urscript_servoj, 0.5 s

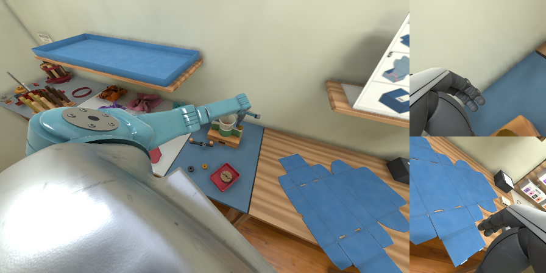R joints -13 42 9 115 36 -63 12, 384 -398 155, 0 0 -100, 100 0 0, 96, tips 15 -12 123, 21 106 124, 4 106 125. L joints 52 25 -45 52 19 -60 52, 631 346 140, -1 0 -100, -87 -49 1, 49, tips 10 -12 124, 24 -76 125, 7 -76 125. Torso joints 447. Base. Head 47 50. Camera 81 56 699, 44 47 -77, 73 -68 0
servoj([-0.2278, 0.7347, 0.1510, 2.0154, 0.6280, -1.0960, 0.2121]) # right
rq_move(0) # right
set_thumb([0.015, -0.012, 0.123]) # right
set_index([0.021, 0.106, 0.124]) # right
set_middle([0.004, 0.106, 0.125]) # right
servoj([0.9068, 0.4404, -0.7770, 0.9026, 0.3266, -1.0464, 0.9061]) # left
rq_move(124) # left
set_thumb([0.010, -0.012, 0.124]) # left
set_index([0.024, -0.076, 0.125]) # left
set_middle([0.007, -0.076, 0.125]) # left
set_torso([0.447])
set_base([0.000, 0.000, 0.0000])
set_head([0.8185, 0.8726])

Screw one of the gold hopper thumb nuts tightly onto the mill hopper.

servoj([-0.2239, 0.7363, 0.1503, 2.0120, 0.6314, -1.0968, 0.2108]) # right
servoj([0.8666, 0.3946, -0.8006, 1.0789, 0.1660, -1.3662, 1.3068]) # left
rq_move(142) # left
set_thumb([0.015, -0.018, 0.124]) # left
set_index([0.024, -0.077, 0.125]) # left
set_base([0.000, 0.000, -0.0006])
set_head([0.8163, 0.8723])
